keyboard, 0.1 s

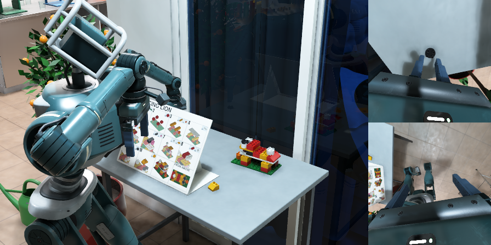R -137 551 1119, 0 100 0, -22 0 -98, 110. L -70 932 2080, 1 100 0, -95 0 -30, 28. Base. Camera 988, -1 41 91, 100 3 0

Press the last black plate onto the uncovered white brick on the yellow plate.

L> f5 s1
